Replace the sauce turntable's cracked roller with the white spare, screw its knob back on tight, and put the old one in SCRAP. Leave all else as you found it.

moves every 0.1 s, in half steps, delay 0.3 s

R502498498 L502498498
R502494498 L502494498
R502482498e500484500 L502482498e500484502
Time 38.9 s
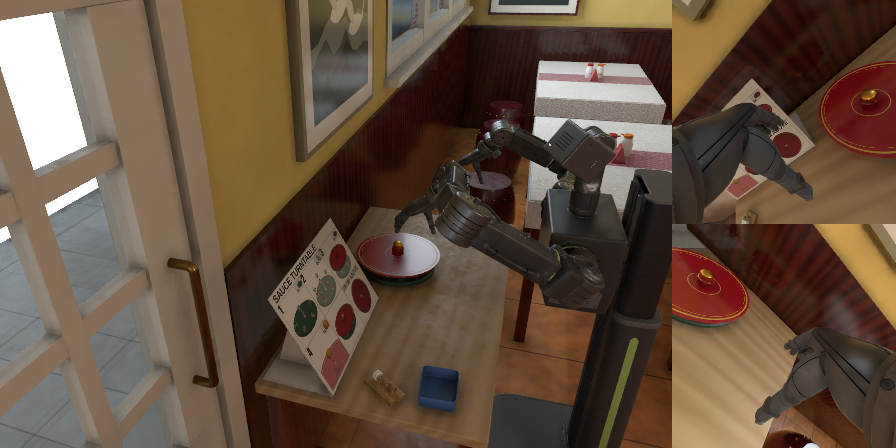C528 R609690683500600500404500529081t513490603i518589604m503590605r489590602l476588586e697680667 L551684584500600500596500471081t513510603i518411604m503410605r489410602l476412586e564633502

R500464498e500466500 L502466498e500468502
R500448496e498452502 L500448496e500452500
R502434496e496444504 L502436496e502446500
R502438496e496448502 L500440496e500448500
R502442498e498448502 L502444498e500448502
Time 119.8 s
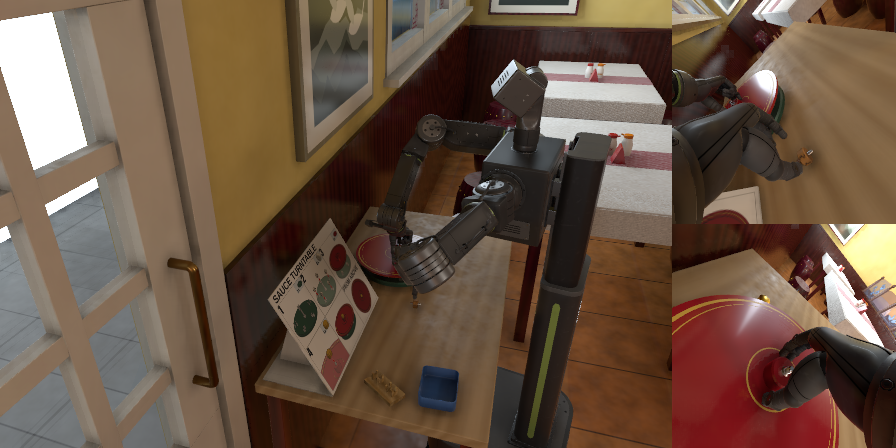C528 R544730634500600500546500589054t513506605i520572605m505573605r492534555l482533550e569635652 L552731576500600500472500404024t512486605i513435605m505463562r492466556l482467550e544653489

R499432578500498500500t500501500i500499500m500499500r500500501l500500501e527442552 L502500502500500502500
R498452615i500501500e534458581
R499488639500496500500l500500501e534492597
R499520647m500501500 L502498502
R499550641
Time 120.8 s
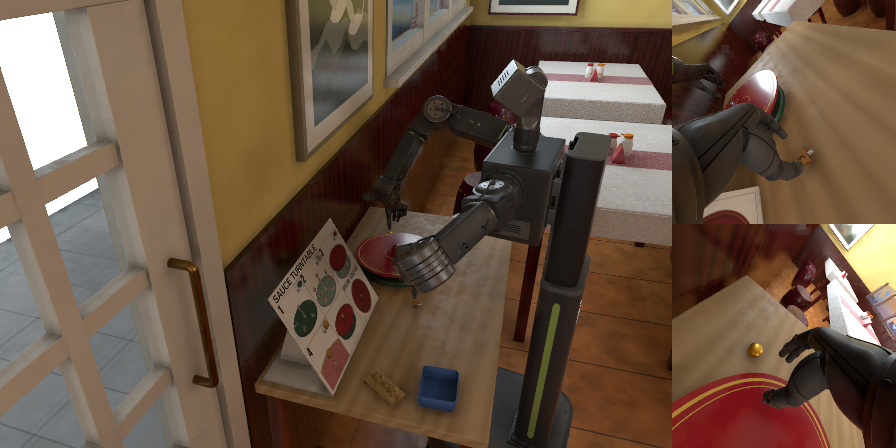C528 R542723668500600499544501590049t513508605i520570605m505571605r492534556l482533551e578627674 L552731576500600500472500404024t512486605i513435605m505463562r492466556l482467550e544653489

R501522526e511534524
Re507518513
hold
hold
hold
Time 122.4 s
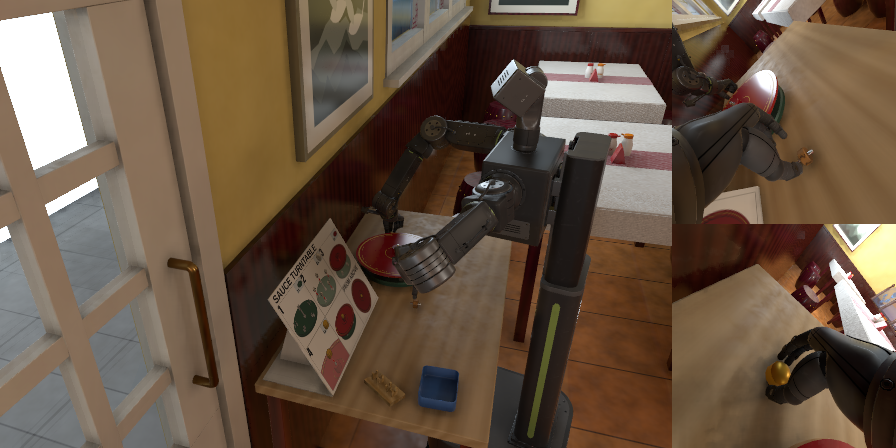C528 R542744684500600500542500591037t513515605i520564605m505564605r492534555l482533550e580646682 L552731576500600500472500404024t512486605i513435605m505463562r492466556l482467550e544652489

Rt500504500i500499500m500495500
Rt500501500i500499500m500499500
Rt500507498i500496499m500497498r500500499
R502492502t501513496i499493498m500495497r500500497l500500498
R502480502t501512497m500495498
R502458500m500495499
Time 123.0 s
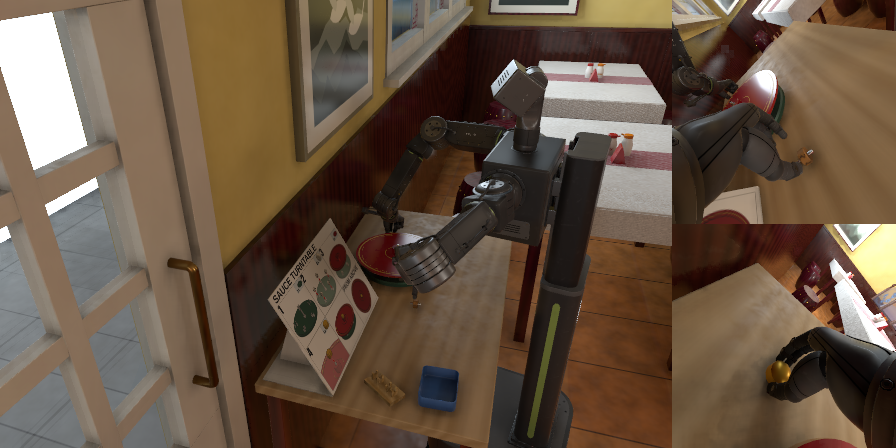C528 R542744684500600500542500591028t513519605i520559606m505559606r492534556l482533550e580646682 L552731576500600500472500404024t512486605i513435605m505463562r492466556l482467550e544652489

R502434498r500500498l501500498
R502416489t501512498i499493499m500494499r500500498
R504406477500498500500t501514497i499492499m500493498r500500498l501500498
R504412450500488500500t501516496i499491498r500500498l500500498e506430487
R504424420500474498500m499493497r500500498
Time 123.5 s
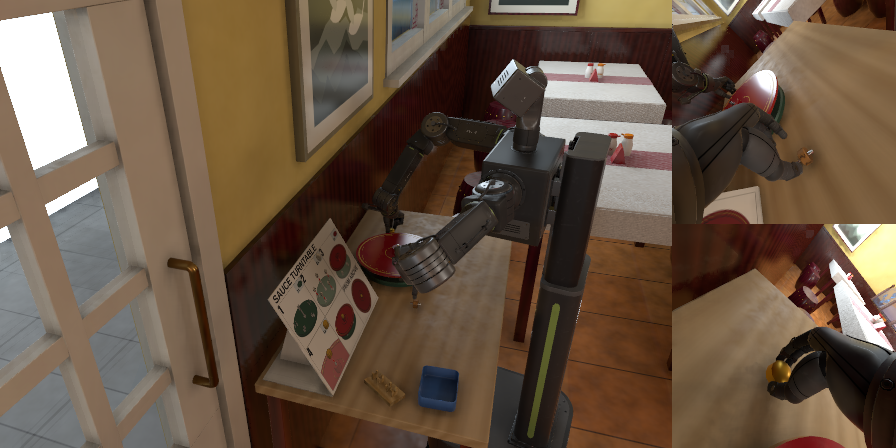C528 R542738684500600500542500591026t513520604i520558605m505558605r492534553l482533547e581641683 L552731576500600500472500404024t512486605i513435605m505463562r492466556l482467550e544652489

R506446389500464498500r500500498l500500498
R507466370500462498500r500500498l500501499e470464433
R507484360500460498500
R506492358500458500500e465494427
R508498366500458500500
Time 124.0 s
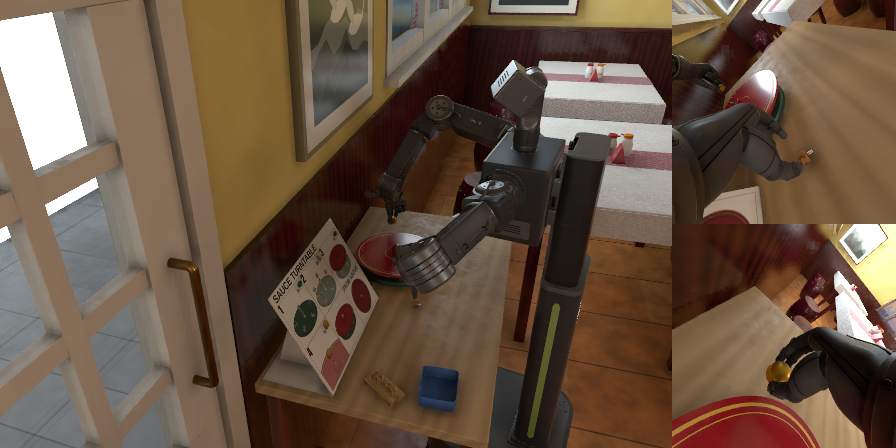C528 R542721672499600500531500595025t513520604i520558605m505557605r492534550l482533545e582627680 L552731576500600500472500404024t512486605i513435605m505463562r492466556l482467550e544653489

R507500380498462500500r500501499l500501499
R508500405498470500500
R505500434498478500500
R504500460
R502500481498494500500r499501499l500501500
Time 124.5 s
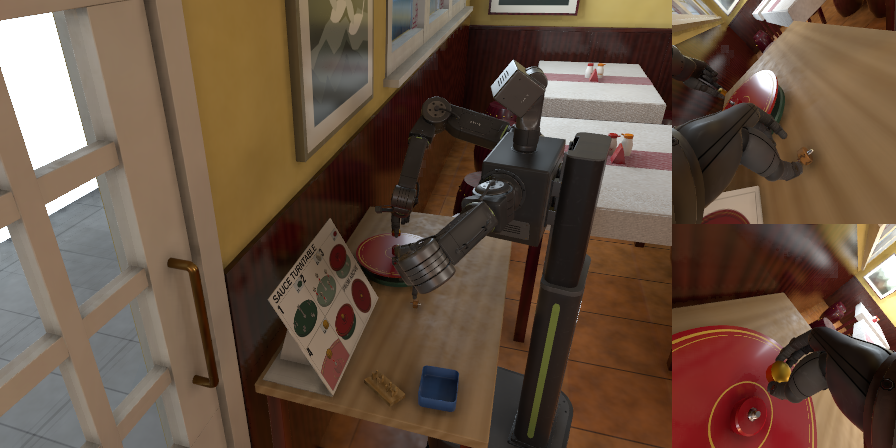C528 R543719643500600501501499600025t513520604i520558605m504557605r492534548l482534544e575625664 L552731576500600500472500404024t512486605i513435605m505463562r492466556l482467550e544653489

hold
hold
hold
R502502500
R502508500
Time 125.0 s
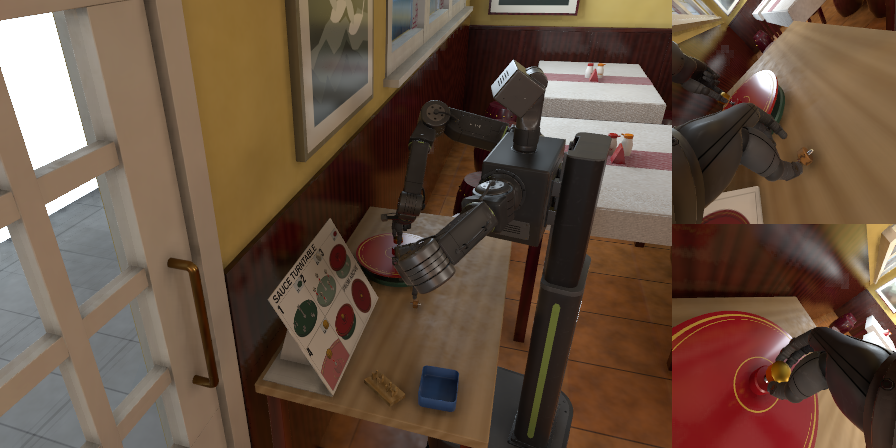C528 R544719633500600500491500600025t513520604i520558605m504557605r491535547l482535543e573626659 L552731576500600500472500404024t512486605i513435605m505463562r492466556l482467550e544653489

R502512502
R502512502
R502512502
R502512502
R504510501
R504508499500504500500
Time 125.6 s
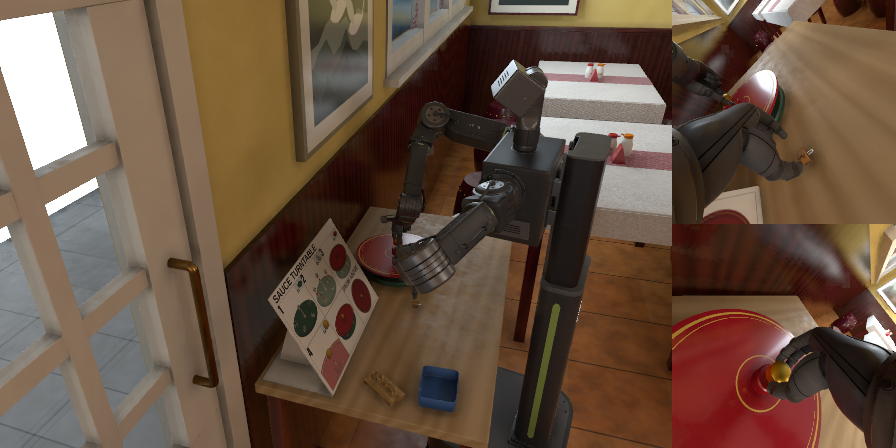C528 R544721633500600500491500600025t513520604i520558605m504557605r491535547l482535543e572627658 L552731576500600500472500404024t512486605i513435605m505463562r492466556l482467550e544653489

R502504500500522500500e495506487
R502502500500546500500e493504473
R502500502500580500500e490504461
R502500502500608500500e492502459
R502500500500628500500e492506459
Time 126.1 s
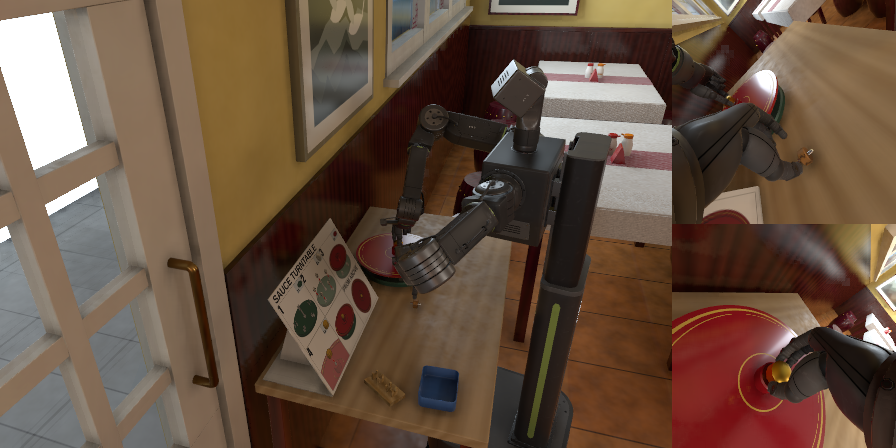C528 R544724633500600500495500600025t513520604i520558605m504557605r491535547l482535543e572629658 L552731576500600500472500404024t512486605i513435605m505463562r492466556l482467550e544653489

R502500500500634500500e492512469
R502500500500636500500e496514489
R502500500498634500500
R502500500498634500500
R502500500498636500500e512544589
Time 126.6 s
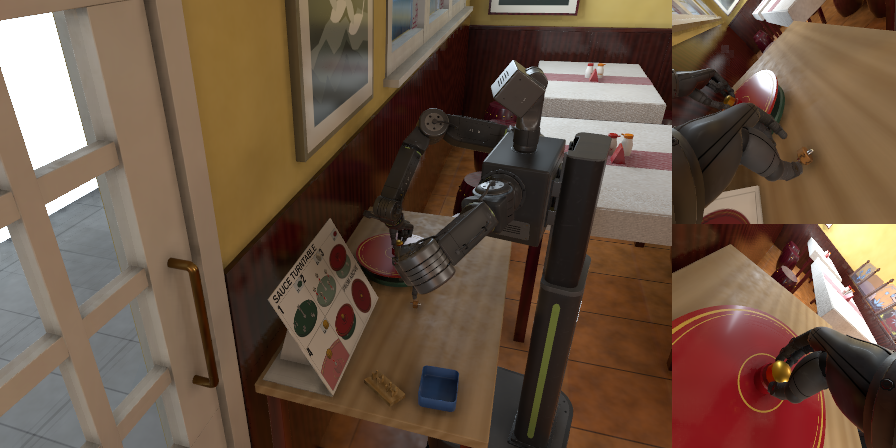C528 R544724633500600500566500576025t512520604i520557605m504557605r491535547l482535543e570630650 L552731576500600500472500404024t512486605i513435605m505463562r492466556l482467550e544653489

R502500500500636500500e526556619
R502500502500636500500e538556631
R502500502498636500500e552546630
R502500502498636500500e566540628
R502500502498636500500e575534620
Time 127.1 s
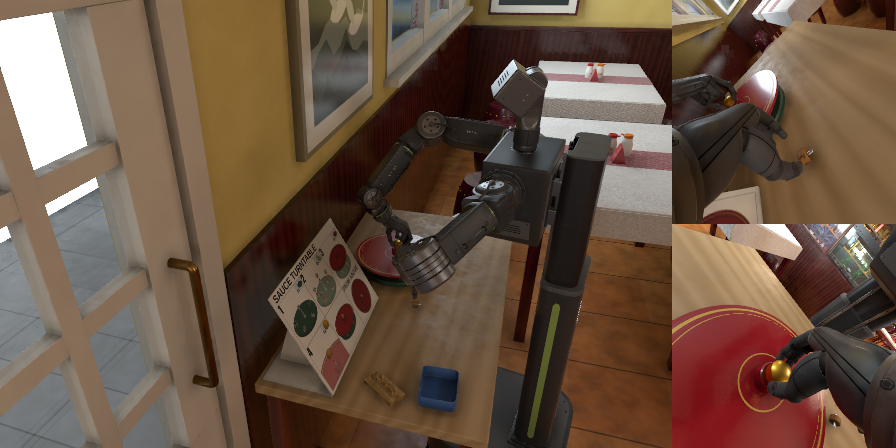C528 R544724633500600500599501486025t513520604i520558605m505557605r491535547l482535543e572636662 L552731576500600500472500404024t512486605i513435605m505463562r492466556l482467550e544653489

R502500502498636500500
R502498500498636502500
R502498500496632503500
R502498500496612503500i498491498m501494499r500501500
R502498500496588503500
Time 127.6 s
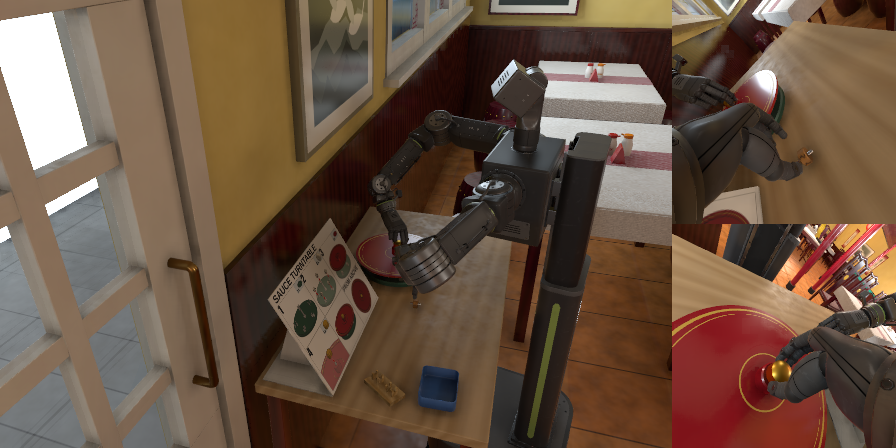C528 R544724633500600501541501409025t513520604i520558605m504557605r491535547l482535543e585643688 L552731576500600500472500404024t512486605i513435605m505463562r492466556l482467550e544653489

R502498500498552500500
R502498500500526500500
R502500500500508500500
hold
hold
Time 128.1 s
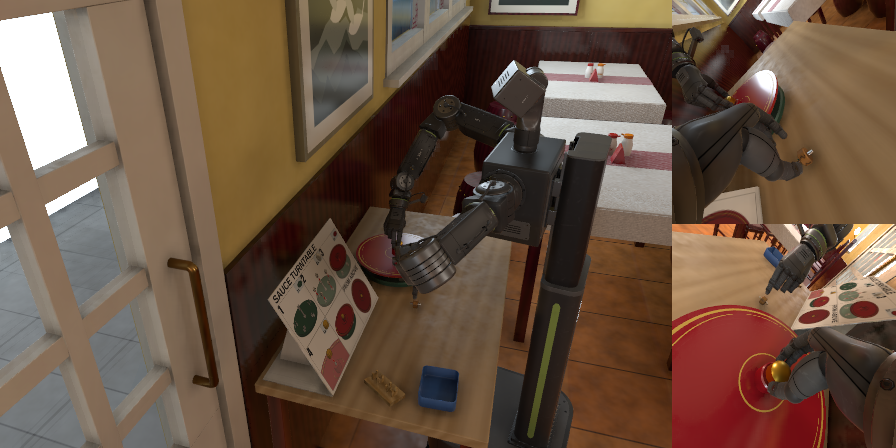C528 R544724633500600500466500406025t512520604i520558605m506558605r491536547l482535543e591631693 L552731576500600500472500404024t512486605i513435605m505463562r492466556l482467550e544653489

R502500502500502500500t501513497i499494498m500495498
Rt500504499i500498499m500498499
Rt500499500i500501500m500501500
R502498502500494500500t500498500i500501500m500501500
R502498502500472500500t500498500i500502500m500502500
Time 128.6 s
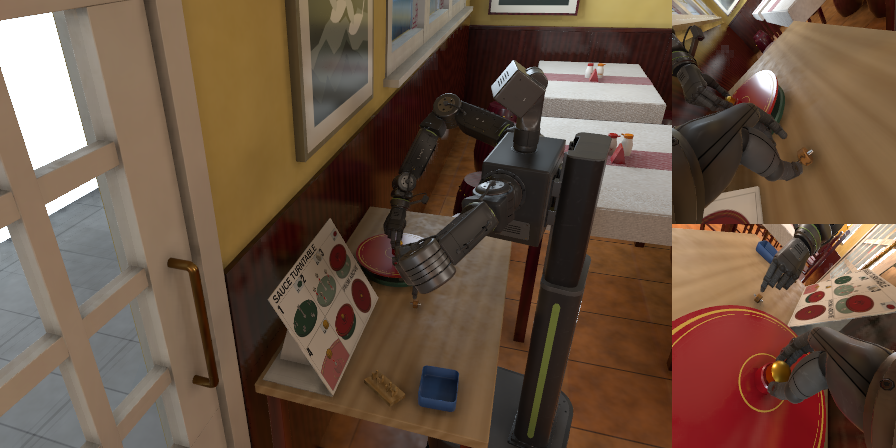C528 R544724633500600500462500408025t512520604i520558605m506558605r491536547l482535543e591630693 L552731576500600500472500404024t512486605i513435605m505463562r492466556l482467550e544653489

R502500500500446500500t500498500i500502500m500502500
R502500500500408502500t500495500i500505500m500506500r500499501l500499501
R502500502500378502500t500496500r500499504l500500502
R502498502500358500500r500499503l500499503
R502498500500352498500r500499505l501498505
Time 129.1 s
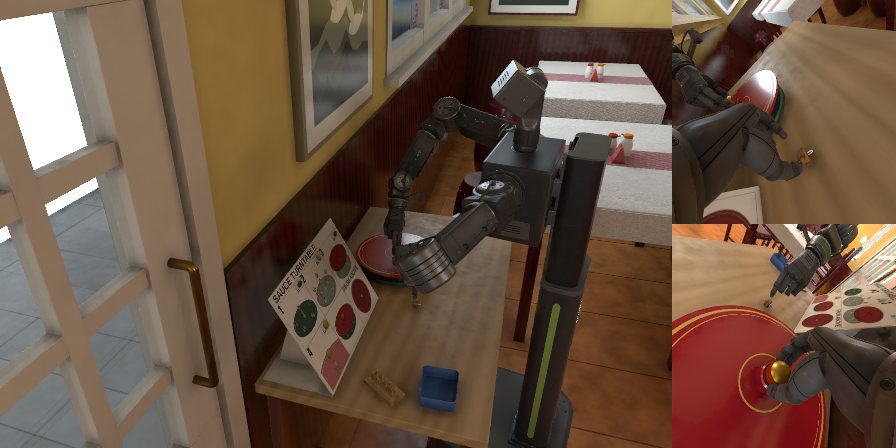C528 R544724633500600500481500402031t512517604i520561605m506560605r491536547l482535543e591634694 L552731576500600500472500404024t512486605i513435605m505463562r492466556l482467550e544653489

R502498498500350498500r500499504
R504498497500348498500r500499504l500500502e425486380
R504498497500348500500l500500501e421430340
R502498500502348500500l500500501e433404318
R500496502502348502500r500500501e457414333
